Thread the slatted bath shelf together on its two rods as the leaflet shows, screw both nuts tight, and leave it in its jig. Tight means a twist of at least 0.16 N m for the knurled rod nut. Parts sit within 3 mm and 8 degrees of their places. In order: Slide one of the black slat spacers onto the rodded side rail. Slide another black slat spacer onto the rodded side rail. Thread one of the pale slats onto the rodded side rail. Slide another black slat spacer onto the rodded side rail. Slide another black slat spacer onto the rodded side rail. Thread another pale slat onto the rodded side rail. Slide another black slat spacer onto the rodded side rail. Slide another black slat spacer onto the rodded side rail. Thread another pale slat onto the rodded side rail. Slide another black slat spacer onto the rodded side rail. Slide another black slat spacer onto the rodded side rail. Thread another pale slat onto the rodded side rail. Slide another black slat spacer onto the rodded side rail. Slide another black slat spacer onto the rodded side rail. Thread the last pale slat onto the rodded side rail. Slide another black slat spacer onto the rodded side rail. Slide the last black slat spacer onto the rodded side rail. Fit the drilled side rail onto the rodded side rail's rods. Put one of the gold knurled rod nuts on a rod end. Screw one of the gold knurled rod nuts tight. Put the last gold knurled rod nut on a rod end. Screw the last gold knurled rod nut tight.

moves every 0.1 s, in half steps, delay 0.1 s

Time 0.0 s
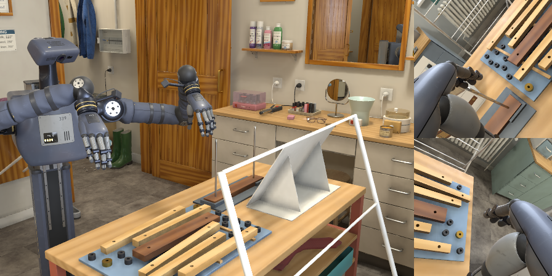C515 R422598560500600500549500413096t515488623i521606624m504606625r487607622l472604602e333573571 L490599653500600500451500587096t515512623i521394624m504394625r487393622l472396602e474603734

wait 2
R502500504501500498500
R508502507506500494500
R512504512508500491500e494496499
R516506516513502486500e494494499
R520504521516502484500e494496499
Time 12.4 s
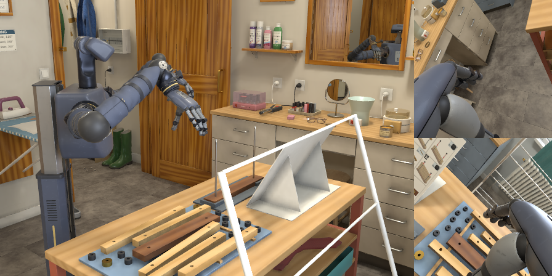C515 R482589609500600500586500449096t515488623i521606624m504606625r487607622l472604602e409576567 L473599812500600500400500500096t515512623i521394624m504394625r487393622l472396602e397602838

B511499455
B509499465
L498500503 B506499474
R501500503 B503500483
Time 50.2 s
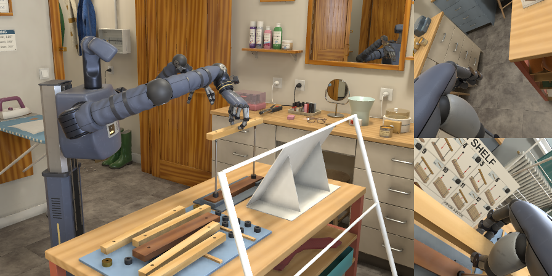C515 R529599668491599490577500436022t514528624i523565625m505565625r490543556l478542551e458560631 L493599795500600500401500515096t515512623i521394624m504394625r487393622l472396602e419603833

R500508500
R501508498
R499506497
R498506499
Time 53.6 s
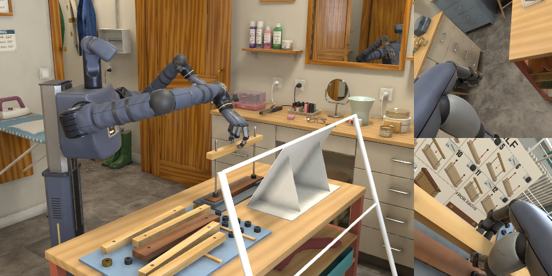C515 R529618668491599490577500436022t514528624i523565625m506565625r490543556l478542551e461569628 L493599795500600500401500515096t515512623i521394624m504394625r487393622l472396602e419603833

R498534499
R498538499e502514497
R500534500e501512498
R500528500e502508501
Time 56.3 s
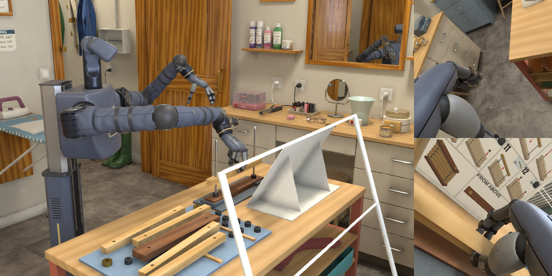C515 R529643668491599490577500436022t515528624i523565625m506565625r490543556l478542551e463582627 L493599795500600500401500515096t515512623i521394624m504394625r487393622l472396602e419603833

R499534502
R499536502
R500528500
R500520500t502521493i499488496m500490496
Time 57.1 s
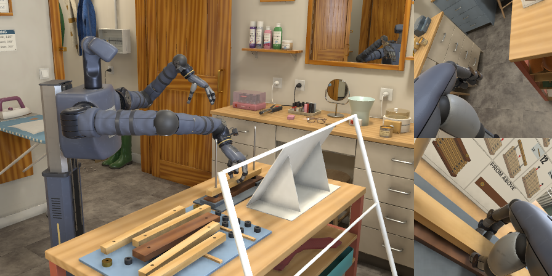C515 R529653668491599490577500436025t515526624i524566626m506566626r490543556l478542551e463587628 L493599795500600500401500515096t515512623i521394624m504394625r487393622l472396602e419603833

Rt500497500i500504500m500504500
Rt500495500i500505500m500505500r500498504l500498504
Rt500497500i501504500r500499504l500499503
Rr500498507l501498506
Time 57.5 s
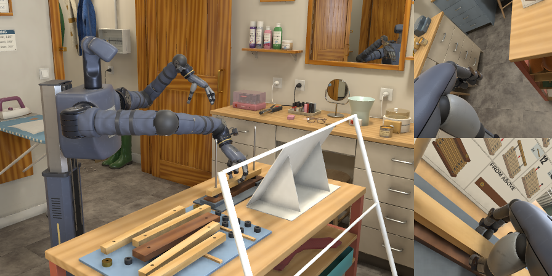C515 R529653668491599490577500436034t514522624i523571626m506571626r490542558l478541553e463587628 L493599795500600500401500515096t515512623i521394624m504394625r487393622l472396602e419603833

Rr500500504l500500503
R500498500r500500504l500500503
R500482500r500500502l500500502
R500466500r500500502
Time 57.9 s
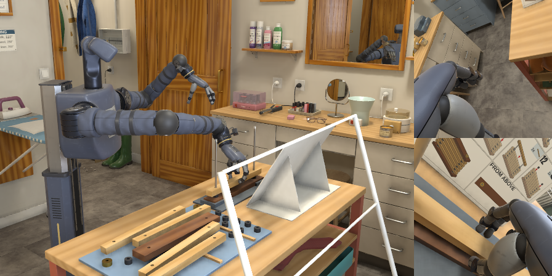C515 R529653668491599489577500436036t514521624i524572626m506572626r490541563l478540557e463586628 L493599795500600500401500515096t515512623i521394624m504394625r487393622l472396602e419603833

R498458499
R498460499r500499501l500500501
R500474500r500499501
R500492500r500499501
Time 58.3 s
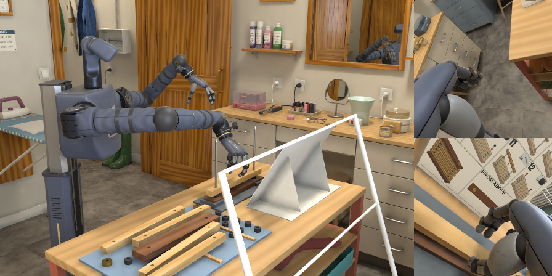C515 R529644668491599490577500436036t514521624i524572626m506572626r490541565l478540559e463582627 L493599795500600500401500515096t515512623i521394624m504394625r487393622l472396602e419603833

Rl501499501
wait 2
Rt500497501i499505501m500496498
Rt500487502i497516502m499483487
Rt501476501i496523501m499473469
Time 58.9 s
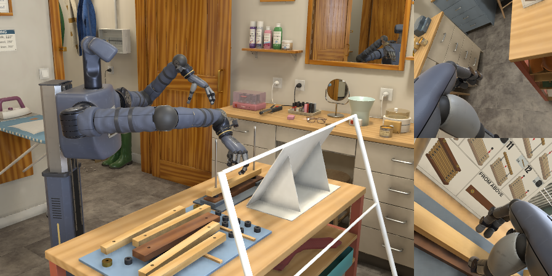C515 R529644668491599490577500436038t514519625i523575626m506570624r490540566l479539560e463583627 L493599795500600500401500515096t515512623i521394624m504394625r487393622l472396602e419603833

Rt501474498i495526497m500476460
Rt501479497i494518496m501488466
hold
Rm501499493
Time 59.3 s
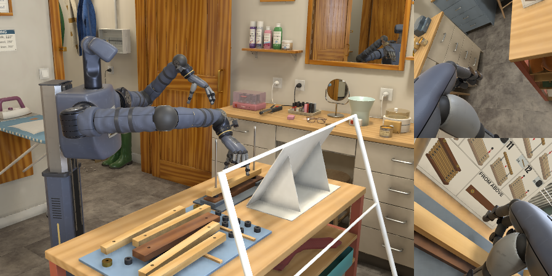C515 R529644668491599490577500436068t515490624i517604624m506543581r490540566l479539560e463583627 L493599795500600500401500515096t515512623i521394624m504394625r487393622l472396602e419603833

Rm500501495
R500496500t500508501i500496501e499490502
R500480500t500516502i500489502
R500458500t500515501i500488501
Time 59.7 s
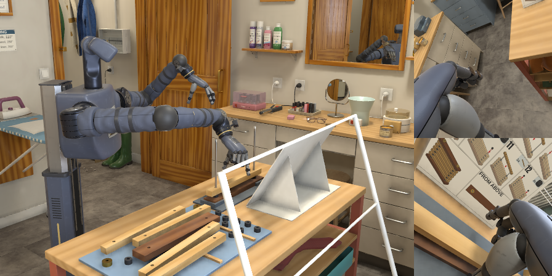C515 R529643668491599489577500436066t515492624i515603625m506544574r490540566l479539560e463581627 L493599795500600500401500515096t515512623i521394624m504394625r487393622l472396602e419603833

R498434499t500512500i500486500
R498414499t500510500i500489500
R500392500t499513500i499488500e489444503
R500376500t499513500i499487500e486434508
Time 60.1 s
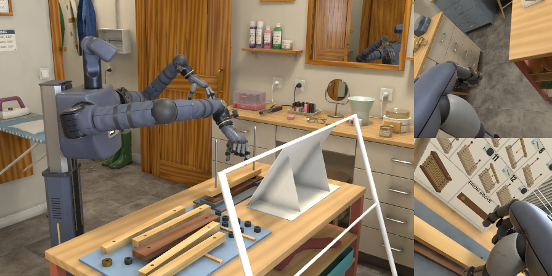C515 R529628668491599490577500436041t515509625i515586625m506544574r490540566l479539560e461572627 L493599795500600500401500515096t515512623i521394624m504394625r487393622l472396602e419603833

R498368496t500510500i500488500e483434509
R488374488500502500500t500498500i500499500e479440500
R462402457505504496500t501506499i501492499m500500499r500500499l500500499e471452451
R439438423507506492500t500501500i500496500m500500501r500500501l501500500e457466399
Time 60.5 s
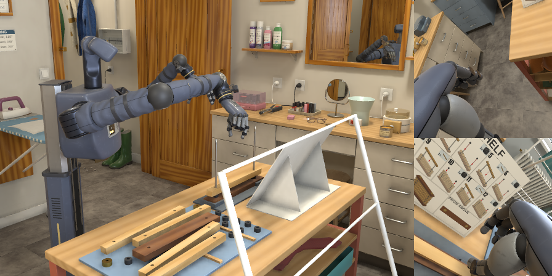C515 R527602666492599490576500435027t515517625i515576625m506544574r490540566l479539560e457560624 L493599796500600500401500515096t515512623i521394624m504394625r487393622l472396602e419603833

R422472399509508492500t500504500m500500501l500500501e445482373
R415492392511508493500t500505499i500495499m500500501r500501500l500500501
R413504391511508493500t501517496i502484496m500500497r500500497l500500498
R414508394508508493500t500504499i500496499m500500499r500500499l500500499
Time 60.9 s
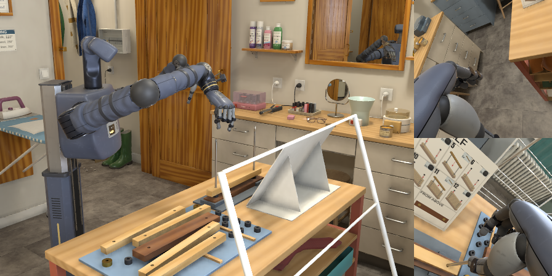C515 R511596646498600497573500431018t515523624i515569625m506544574r490540566l479539560e443559597 L493599795500600500401500515096t515512623i521394624m504394625r487393622l472396602e419603833

R419522393508510493500t499496501i499505501m500500501r500500501
R426534389509510492500t499491502m500500502l500500501e401540396
R431546388509508492500e391548404
R434550390509508492500e386554417
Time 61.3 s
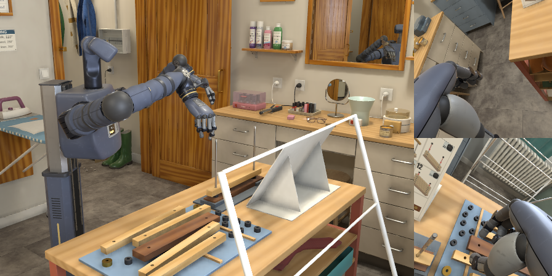C515 R495601623505600504568499427018t515524624i515570625m506544574r490540566l479539559e423567574 L493599795500600500401500515096t515512623i521394624m504394625r487393622l472396602e419603833

R435552393509508492500e379560430
R435552393508508491500e371562443
R435552393508508491500
R435552393508508491500
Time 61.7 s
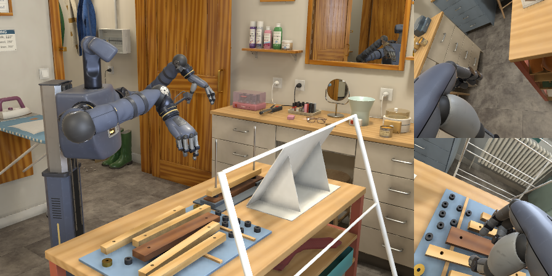C515 R482612600513599510564500423019t515523624i515571625m506544574r490540566l479539559e395580562 L493599795500600500401500515096t515512623i521394624m504394625r487393622l472396602e419603833

R436550391508510491500
R436550391508510491500
R435550393507508488500
R435552393507508488500e374546529
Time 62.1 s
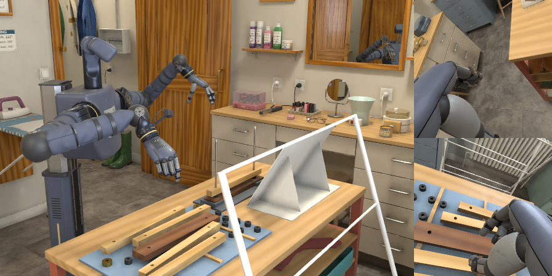C515 R469623578520597515559500419019t515523624i515571625m506544574r490540566l479539560e366592562 L493599795500600500401500515096t515512623i521394624m504394625r487393622l472396602e419603833

R435552393506508490500
R437552394507508488500
R435552393507510488500
R437552394506510490500e435526536
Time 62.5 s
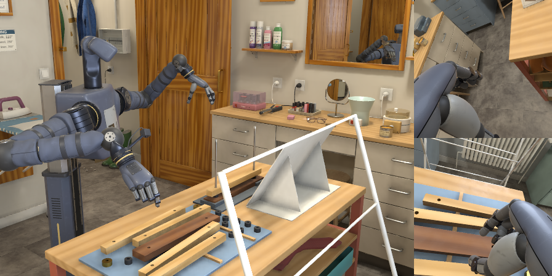C515 R455634555530594519554500416019t515523624i515571625m506544574r490540566l479539560e345598569 L493599795500600500401500515096t515512623i521394624m504394625r487393622l472396602e419603833

R440558400506508490500
R447566411506508490500
R462572438504506493500
R480572467e495508504
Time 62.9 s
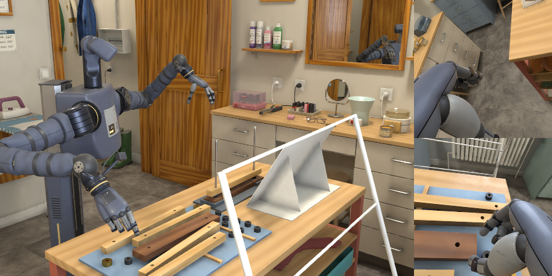C515 R444647535538590522549500413019t515523624i515571625m506544574r490540566l479539560e337601574 L493599795500600500401500515096t515512623i521394624m504394625r487393622l472396602e419603833

R493558489e503508499
R499540497e506506497
R502520501
hold
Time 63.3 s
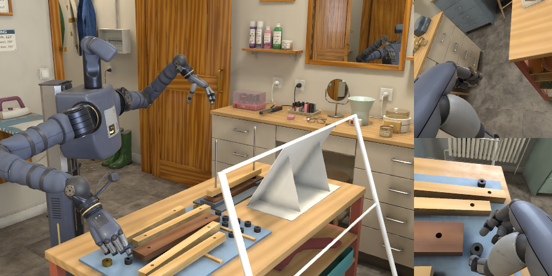C515 R442658532538590522549501413019t515523624i515571625m506544574r490540566l479539560e338603574 L493599795500600500401500515096t515512623i521394624m504394625r487393622l472396602e419603833

hold
hold
R501510498
R501522498
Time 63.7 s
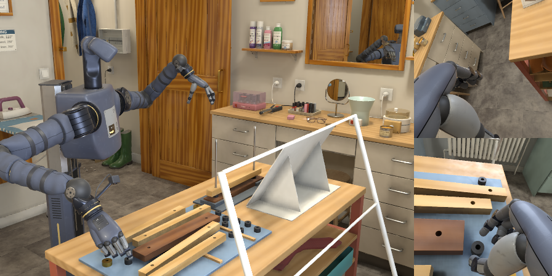C515 R442659532538590521549500413019t515523624i515571625m506544574r490540566l479539560e338603574 L493599795500600500401500515096t515512623i521394624m504394625r487393622l472396602e419603833

R501524498
R501518498t500504500i500497500
R500510500t500505500i500496500
Rt500505500
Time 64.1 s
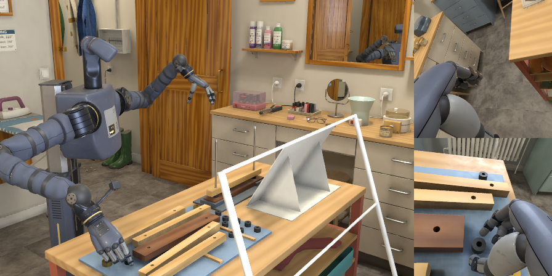C515 R442663532538590522548500413016t515525624i515569625m506544574r490540566l479539560e339603573 L493599795500600500401500515096t515512623i521394624m504394625r487393622l472396602e419603833

Rt500504500i500496500
Rt500504500i500496500
Rt500504500i500496500
Rt500504500i500496500
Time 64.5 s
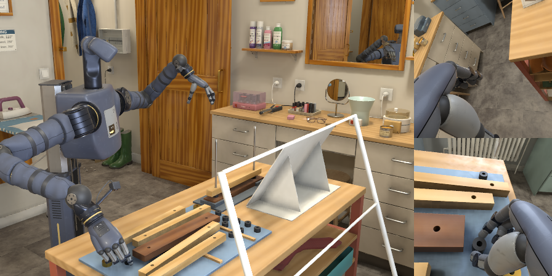C515 R443663532538590521549500413009t515530624i515565625m506544574r490540566l479539560e339603573 L493599795500600500401500515096t515512623i521394624m504394625r487393622l472396602e419603833

Rt500504500i500496500
Rt500502499i500497499
Rt501508498i501492498m500500498r500500498l500500498
Rt501513496i502487496m500500497r500500497l501500497
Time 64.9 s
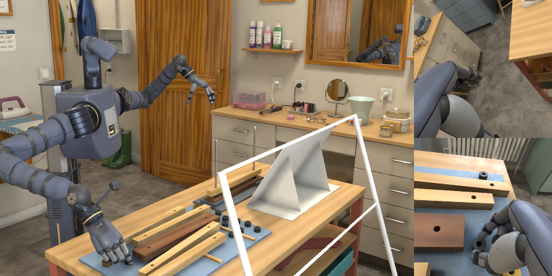C515 R443663532538590521549500413007t515531624i515563625m506544574r490540566l479539559e339603573 L493599795500600500401500515096t515512623i521394624m504394625r487393622l472396602e419603833

Rt501514496m500500497
R500498500t501515496i502487496m500500497r500500497l501501497
R500486500i502487496m500500497r500500497
R499468502m500500497l500500498
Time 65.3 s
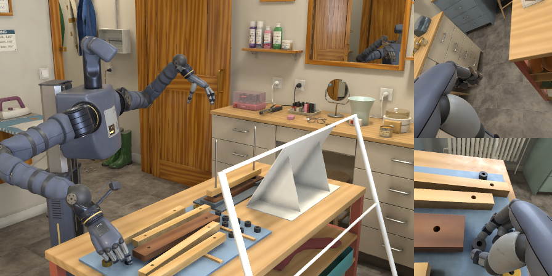C515 R443662532538590522548500413006t515532624i515562625m506544570r490540562l479540555e339602573 L493599795500600500401500515096t515512623i521394624m504394625r487393622l472396602e419603833

R501446505m500500497r500500497l500500498
R507430511e493502505
R523424536500492500500m500500497r500500497l500501498
R540426563500484500500
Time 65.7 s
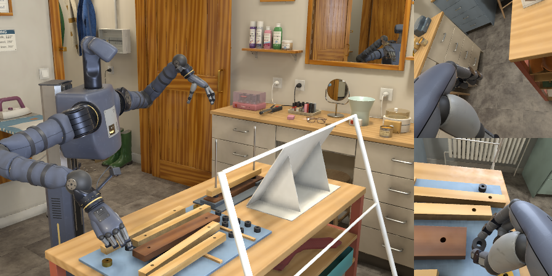C515 R444648536538590522550500413006t515532624i515563625m506544567r491540559l479540553e338602574 L493599795500600500401500515096t515512623i521394624m504394625r487393622l472396602e419603833

R553434584500478500500m500500497r499501498l500501498
R559442597500476500500e530490480
R561448602500476500500e541494478
R562448601500476500500m500501498r500501499l500501499e550492474
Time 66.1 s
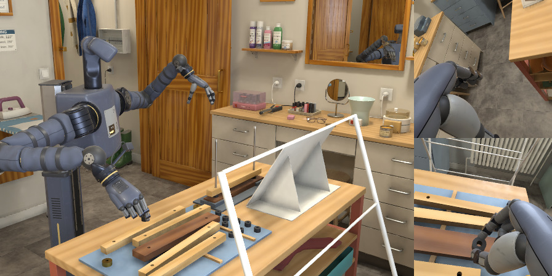C515 R458634558533590528565499424006t515532624i515563625m506544564r490541557l478541551e344600570 L493599795500600500401500515096t515512623i521394624m504394625r487393622l472396602e419603833

R562448601500476500500
R562448601502476501500
R562446603503476499500r500502499
R562446603501476498500
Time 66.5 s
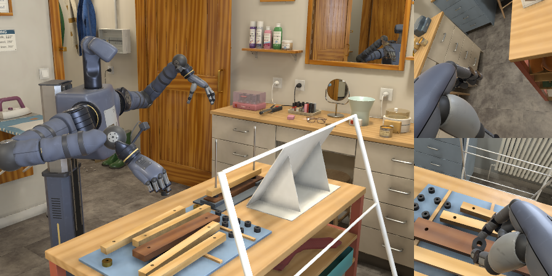C515 R469624577528590533576500435006t515532624i515563625m507545562r490542556l478542551e357595564 L493599795500600500401500515096t515512623i521394624m504394625r487393622l472396602e419603833

R562448601500476500500
R562448601500474500500
R562448601500476500500
R562446601500476500500
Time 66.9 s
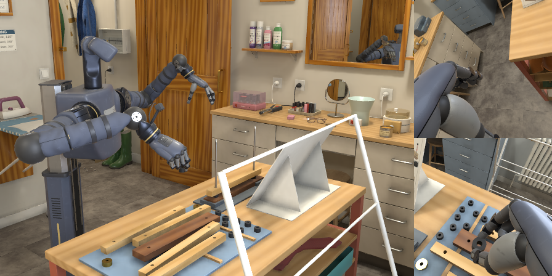C515 R482613599522590537586500450006t515532624i515563625m507545562r490543556l478542551e378587560 L493599795500600500401500515096t515512623i521394624m504394625r487393622l472396602e419603833

R561446602501476498500e603450507
R561448602501476498500
R563454599501478498500
R561466594502482501500
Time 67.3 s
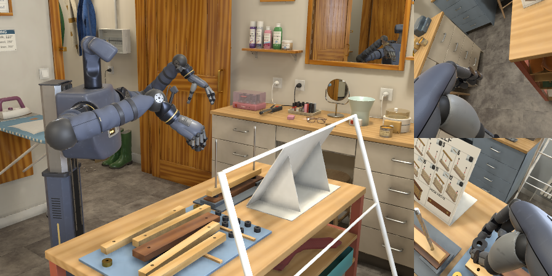C515 R495602621515590541594500465006t515532624i515563625m507545562r490543556l478542551e400577563 L493599795500600500401500515096t515512623i521394624m504394625r487393622l472396602e419603833

R558478580502490501500
R548490565501496498500e568474530
R536496546e546478524
R524498530
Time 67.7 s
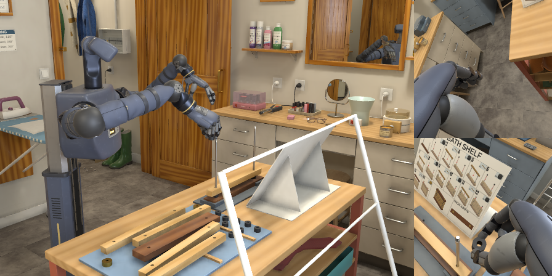C515 R505599635513590542595500470006t515532624i515563625m507545562r490543556l478542551e415571569 L493600795500600500401500515096t515512623i521394624m504394625r487393622l472396602e419603833

R513500514
hold
hold
R498500499
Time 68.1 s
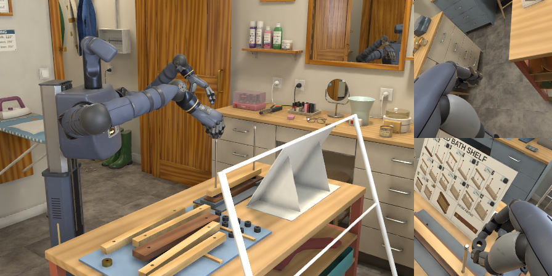C515 R507599637513590542595500470006t515532624i515563625m507545562r490543556l478542551e417571570 L493599795500600500401500515096t515512623i521394624m504394625r487393622l472396602e419603833

hold
hold
R500500507
R503502515
R505502519
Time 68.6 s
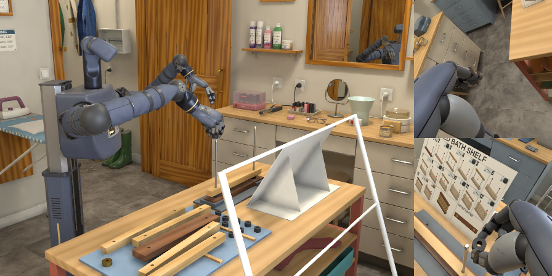C515 R507599638514590542595500470006t515532624i515563625m507545562r490543556l478542551e418570571 L493599795500600500401500515096t515512623i521394624m504394625r487393622l472396602e419603833

R505502519
R504502514
R500504507
R500504504
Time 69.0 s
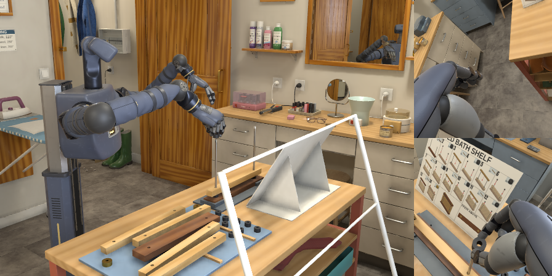C515 R508600642513590542595500470006t515532624i515563625m507545562r490543556l478542551e420570572 L493599795500600500401500515096t515512623i521394624m504394625r487393622l472396602e419603833

R499506502
R500508500
R500510500
R500514500
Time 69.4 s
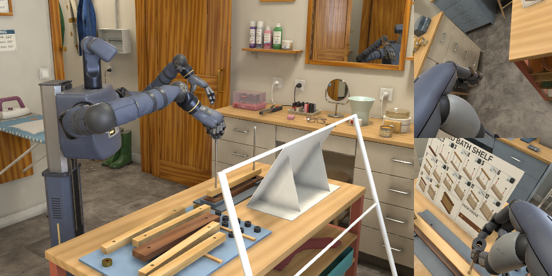C515 R508602642514590542595500470006t515532624i515563625m507545562r490543556l478542551e420571572 L493599795500600500401500515096t515512623i521394624m504394625r487393622l472396602e419603833

R500524500
R501540498
R499556497
R498572499
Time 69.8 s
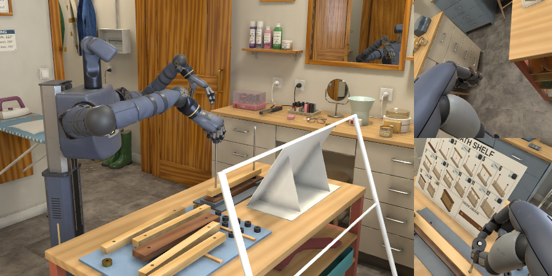C515 R508608642514590542595500470006t515532624i515563625m507545562r490543556l478542551e420574571 L493599795500600500401500515096t515512623i521394624m504394625r487393622l472396602e419603833

R500584500e504526498
R500592500e505528499
R500592500e507534500
R500592500e509540501
